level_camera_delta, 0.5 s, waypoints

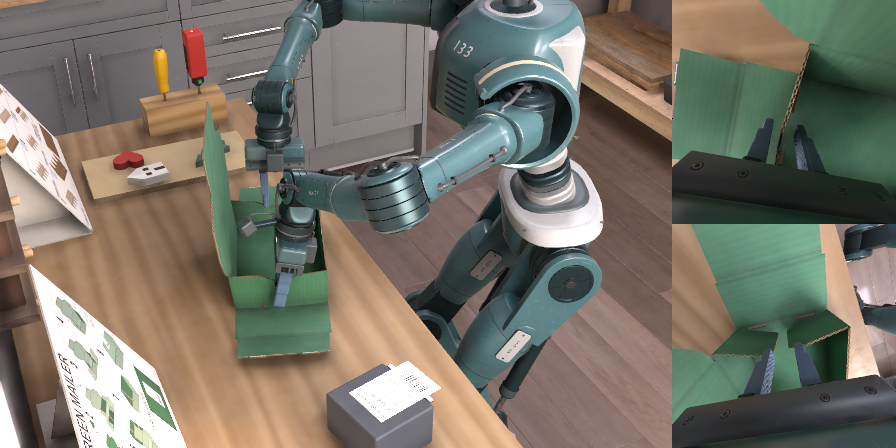R -140 996 1571, -1 99 -14, 100 3 8, 29. L -125 1044 1339, -23 97 -12, -8 10 99, 30. Base. Camera 1877, -1 56 83, 100 2 0

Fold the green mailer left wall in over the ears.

R501505501500500499501 L492503496508502521477 B500500500
